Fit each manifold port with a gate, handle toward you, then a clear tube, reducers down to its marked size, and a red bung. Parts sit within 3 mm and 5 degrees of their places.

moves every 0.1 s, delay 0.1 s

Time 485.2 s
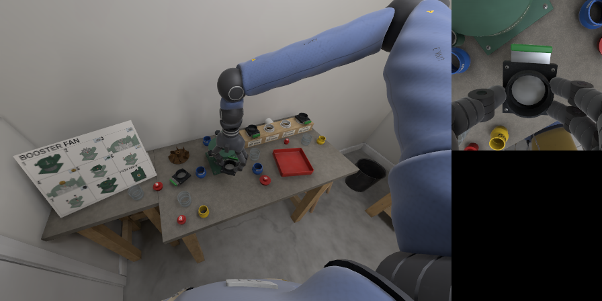C546 R508644366499600500594500465048t500465676i515535678m485535678e608519367

R540494523500532499500e541503481
R537496525500532499500e536507483
R535497527500533499500e532506484
R531497529500533499500e524505487
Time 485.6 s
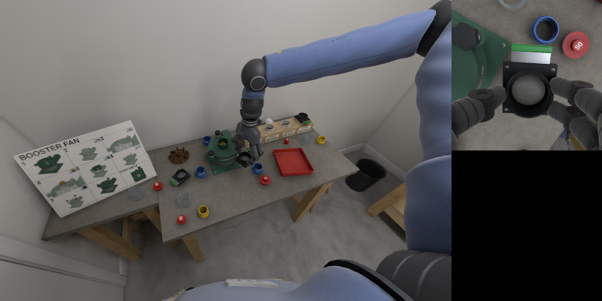C546 R525642376500600499567500426048t500465676i515535678m485535678e625520359

R528497531501532499500e516492488
R525497534501532499500e510490491
R523496536501532500500e509498493
R522497538500533500500e508505496
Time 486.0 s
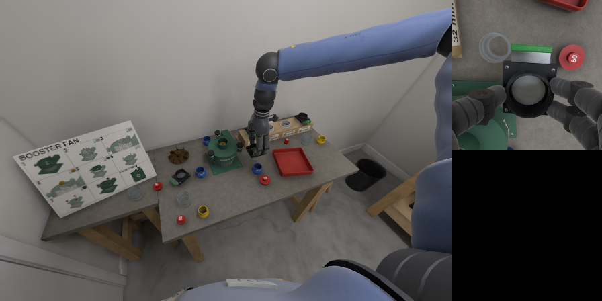C546 R537641390500600500524500403048t500465676i515535678m485535678e632518354

R521497539500533500500
R519497540501532499500
R518497542501532499500
R517497544501532499500
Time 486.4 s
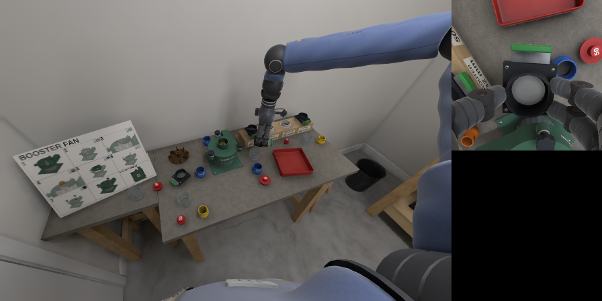C546 R547641406500600499476499403048t500465676i515535678m485535678e634520353

R517498545501532500500e491507508
R518499547501532500500e489507509
R519499547501531500500e488509510
R519500544501527499500e486510511
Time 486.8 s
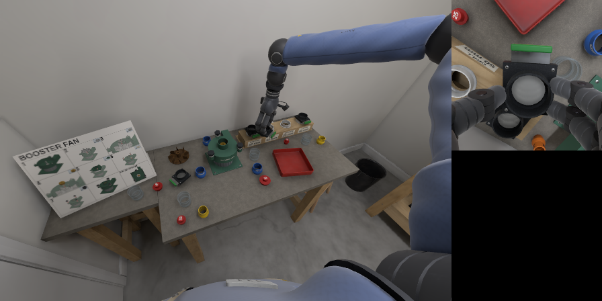C546 R556641429499600499430499429048t500465676i515535678m485535678e629524357

R518501540501523499500
R517503535501518499500
R517505530501515500500
R515507524501512500500
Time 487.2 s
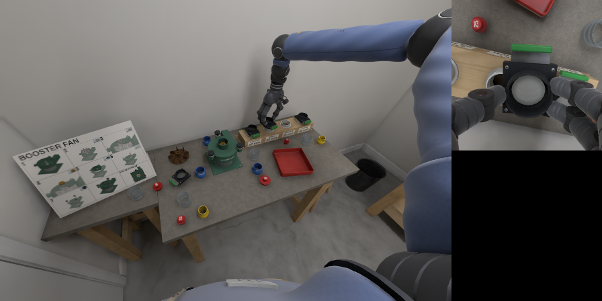C546 R563642444500600499412499452048t500465676i515535678m485535678e625526360

R512509519501509499500
R507511512501505499500
R504511506
R501506501
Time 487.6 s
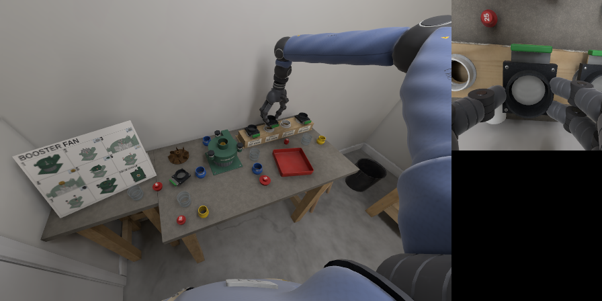C546 R568646453500600499406499465048t500465676i515535678m485535678e622531362

R500501499
hold
hold
R499499498
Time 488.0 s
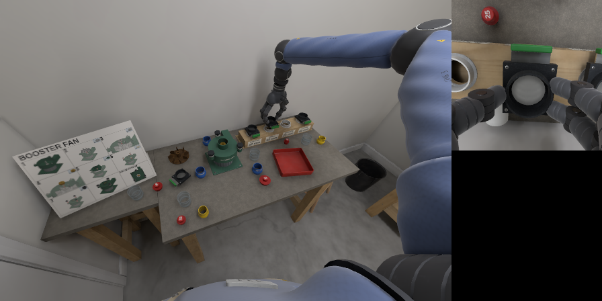C546 R569648453500600500406500465048t500465676i515535678m485535678e622532363

R499501498
R499503498
R499504498
R499503498
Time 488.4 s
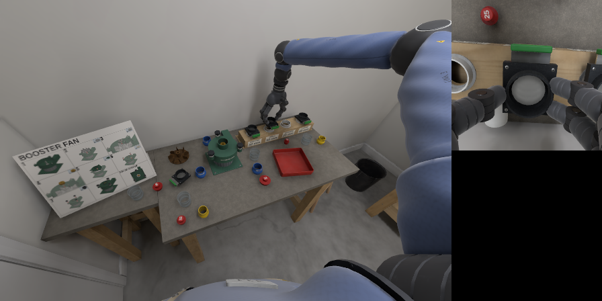C546 R569650453500600500406500465048t500465676i515535678m485535678e622532363

R499503498
R499503499
R500503499
R500503499e495502503
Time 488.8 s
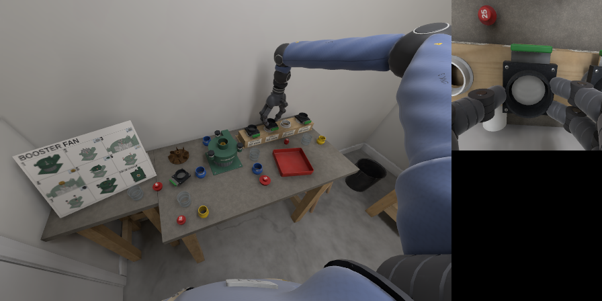C546 R569652453500600500406500465048t500465676i515535678m485535678e622534363

R499504498
R498503498
R499503499
R499503499
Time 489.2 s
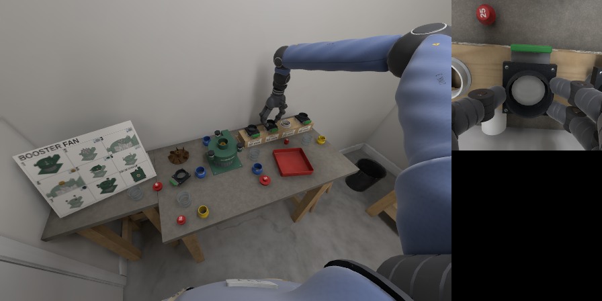C546 R569654453500600500406500465048t500465676i515535678m485535678e622534363

R499503498
R499502498
hold
R499500498
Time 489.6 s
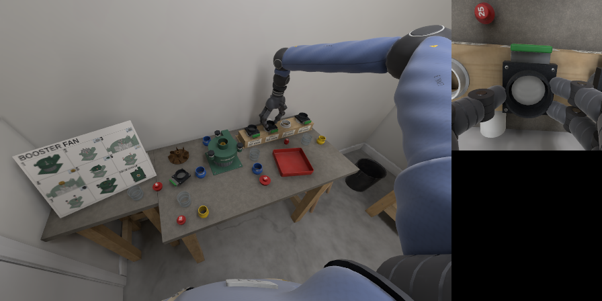C546 R569656453500600500406500465048t500465676i515535678m485535678e621535363

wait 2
Rt500510498i500492499m500493499
R499499498t500499500i500499500m500499500
R499498498t500498500i500501500m500501500
Rt500498500i500503500m500503500
Rt500497500i500504500m500504500
Rt500492500i500508500m500508500
Rt500491500m500508500
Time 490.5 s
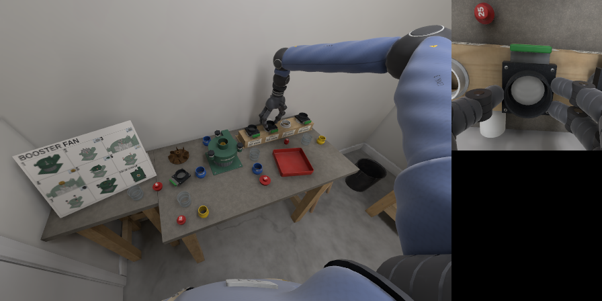C546 R569656453500600500406500465054t500462676i515538678m485538678e621535363

Rt500494500m500506500
hold
R499496499t500497500i500504500m500503500
R499490499m500503500
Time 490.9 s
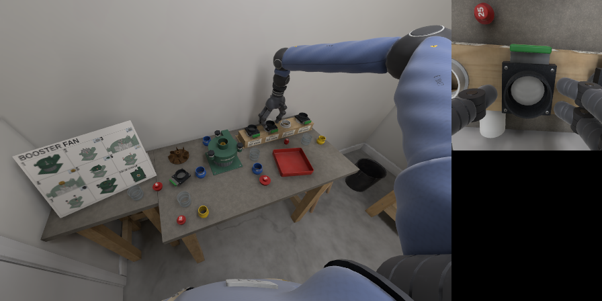C546 R569656453500600500406500465068t500454676i515544678m485545678e621535363

R499482499
R499472499
R498466497500501500500
R491468492500502500500e496482499
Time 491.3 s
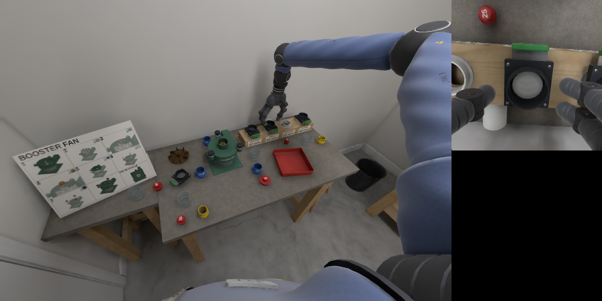C546 R569649453500600500406500465074t500451676i515547678m485547678e622532362

R481475487500503500500e492478500
R468482480500505500500e491482501
R459487473500506500500e491491503
R452492467499508500500e489497505
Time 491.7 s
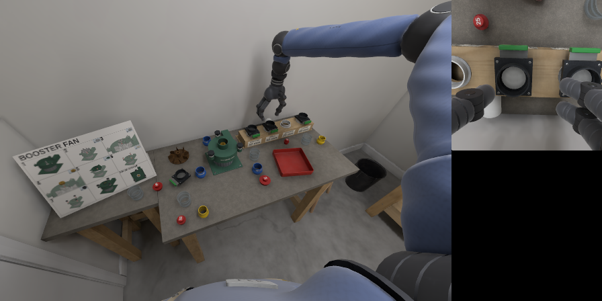C546 R562639448500600501405500469074t500451676i515547678m485547678e621523361

R447494465499510500500e483490506
R445496463499512500500e480489507
R445496463499512500500e480494508
R445498463499513501500e480503510
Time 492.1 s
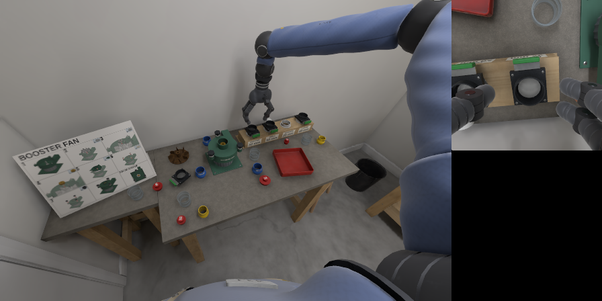C546 R541637434500600500401501483074t500451676i515547678m485547678e616518363

R445499463499513501500e479506511
R445500464500514501500e472495510
R445500464500514501500e466490510
R445499463499514501500e468495510
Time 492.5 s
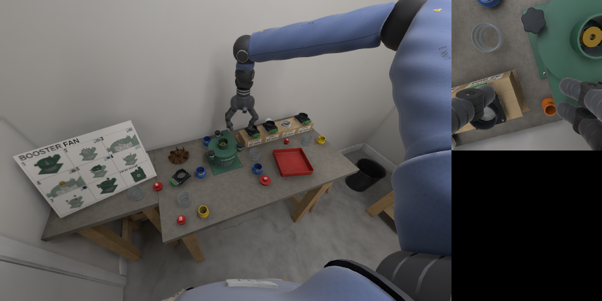C546 R518637419500600501400500503074t500451676i515547678m485547678e606517367

R446498462499515501500e468503511
R446499463499515501500
R446499464499515500500
R445500464499514500500e456493508
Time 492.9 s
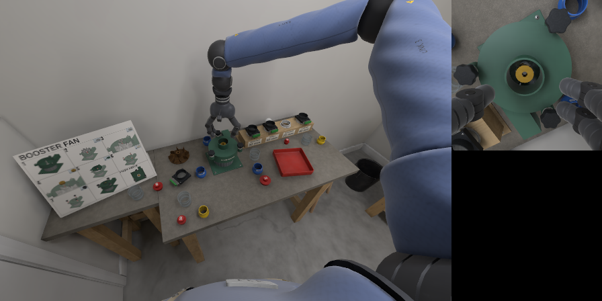C546 R495637405500600500403500525074t500451676i515547678m485547678e592515371

R444501463500514501500e452489506
R446502463500513501500e454497506
R448507464499512500500e456511508
R452512468499511500500e457515507
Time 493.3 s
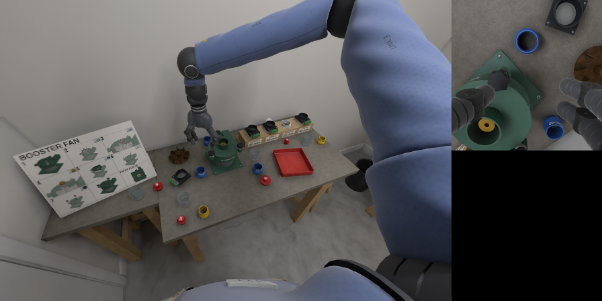C546 R473638390500600500410500544074t500451676i515547678m485547678e572513374

R456517471500510501500
R463522475500508501500
R469527478500507501500
R477529484500506501500
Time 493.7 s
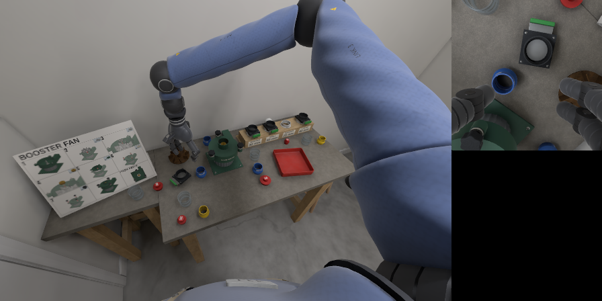C546 R453647377501600500418501558074t500451676i515547678m485547678e551522377

R483530488500505500500e482523504
R490529492500504500500e487521503
R493526495e490518502
R497522497501501501500e496518502
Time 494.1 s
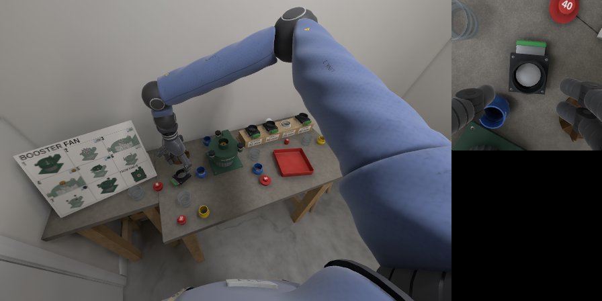C546 R447658373501600499422501563074t500451676i515547678m485547678e545529378

R498516498
R499509498
R499503499500500500500
R499499499
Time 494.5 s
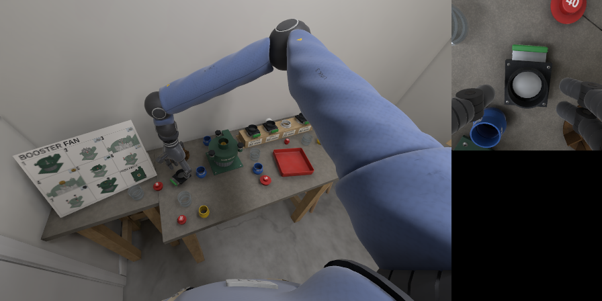C546 R446666372500600500423500564074t500451676i515547678m485547678e544534379

hold
hold
R500502499
R501505500
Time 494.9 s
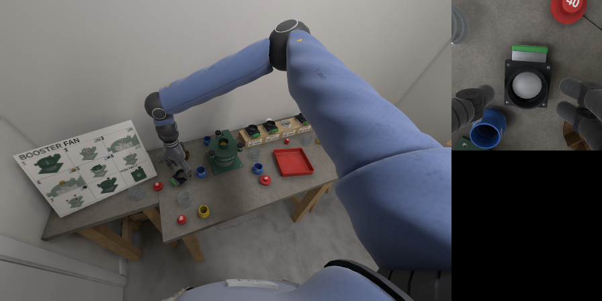C546 R446666372500600500423500564074t500451676i515547678m485547678e544535379

R501509500
R501511499t500504500i500496500m500496500
R500510498t500505500i500495500m500495500
R499507499t500505500i500495500m500495500
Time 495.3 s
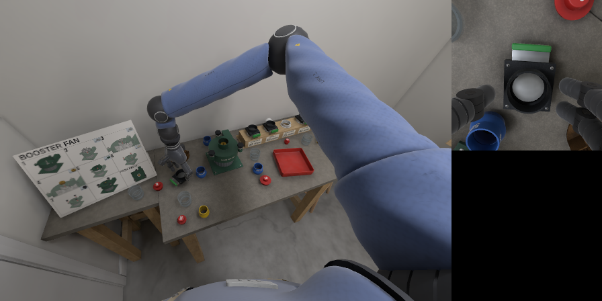C546 R447670372500600500423500564071t500453676i515546678m485546678e544537379

R499503499t500505500i500495500m500495500
Rt500503500i500498500m500498500
Rt500508499i500494499m500494499
Rt500506500i500493500m500493500
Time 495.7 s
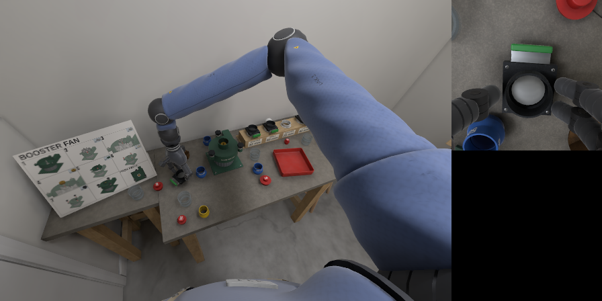C546 R447672372500600500423500564061t500458676i515541678m485541678e544539379

Rt500511500i500488500m500488500
Rt500504500i500497500m500497500
Rt500511497i500493498m500493498
Rt500518494i500488496m500488496
Ri500486497m500487497
Rt500519495i500484497m500485497
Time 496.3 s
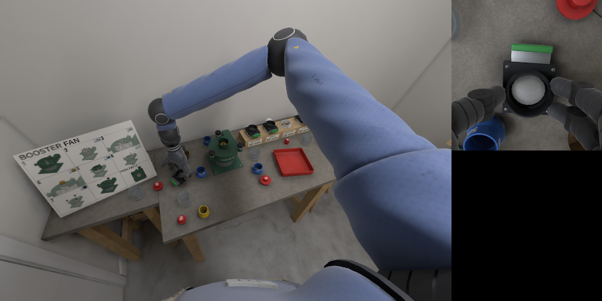C546 R447672372500600500423500564048t500465676i515536678m485535678e544539379

hold
hold
R500491499i500484496
R500482499e502488499
R501470500500498500500e505479498
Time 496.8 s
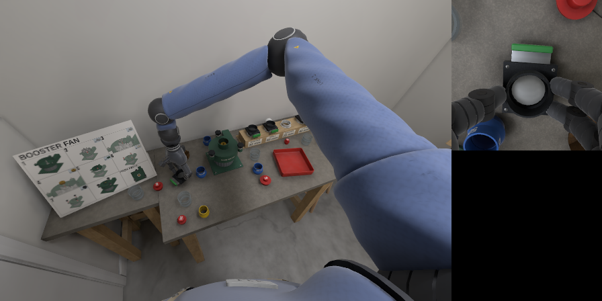C546 R447671372500600500423500564048t500465676i515536678m485535678e544538379

R503461501500496500500e508474497
R509451505500495500500e516468496
R516446509500494500500e524465495
R526447515500493499500e532466494
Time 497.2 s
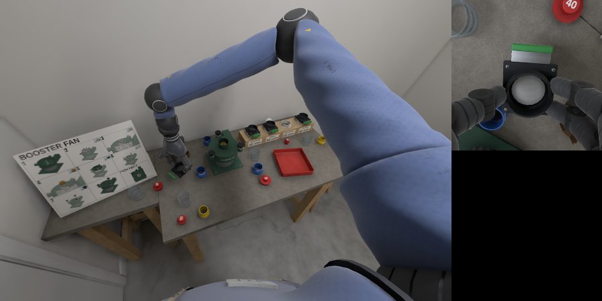C546 R450653374500600500420499559048t500465676i515536678m485535678e552523377

R534452520500492499500e537467492
R543461526499492499500e544474492
R548470529499491499500e548479491
R552481532500490499500e548486491
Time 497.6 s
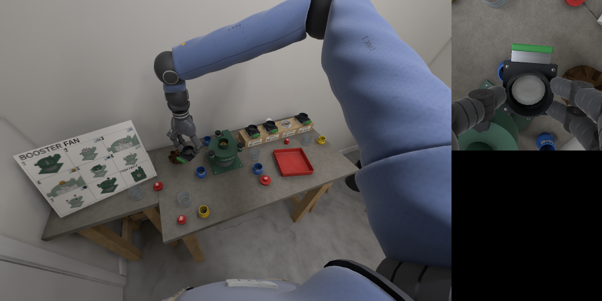C546 R463636382500600500414500551048t500465676i515536678m485535678e564513375

R553488532500489499500e546491491
R554492533500489499500e545495491
R554495533500489499500e543497490
R555497533501489499500e540498489
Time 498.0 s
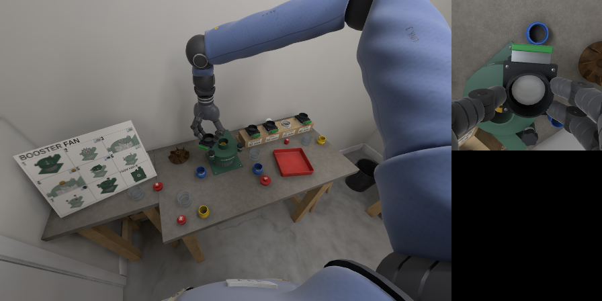C546 R485630396500600500407500537048t500465676i515536678m485535678e584508371

R555497533501489499500e538499489
R555496532500489499500e536498488
R554496532500489500500e532499488
R554497533501488499500e529501489
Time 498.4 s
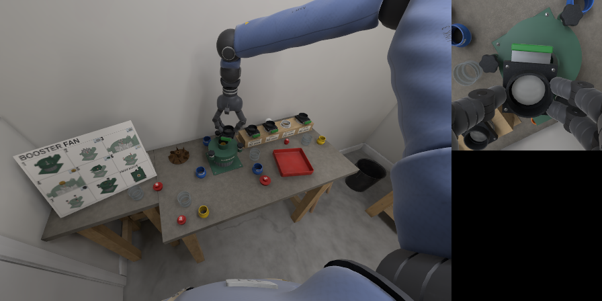C546 R512629412499600499402500519048t500465676i515536678m485535678e604506364

R555497533501488499500e526501490
R554497533501488499500e523500490
R554496532501489499500e520501491
R554496532501489499500e517502492
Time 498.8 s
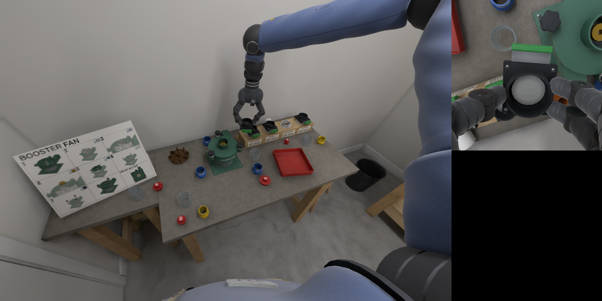C546 R532629424499600499400499503048t500465676i515536678m485535678e613506360

R554496533501489499500e514503494
R554497533501490499500e511502495
R554497532501490499500e507502497
R553498532501490499500e507510500
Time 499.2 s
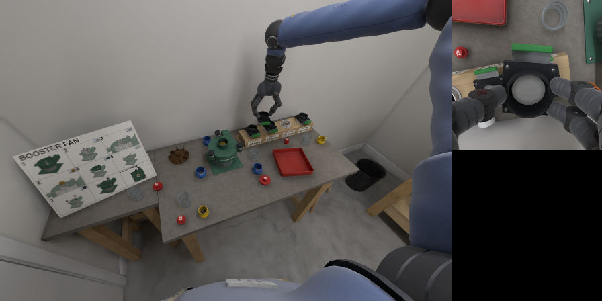C546 R555628438499600499401499487048t500465676i515536678m485535678e620506357

R552501531501491499500e508519503
R549505529501493499500
R545508526500493499500
R539512523501494499500
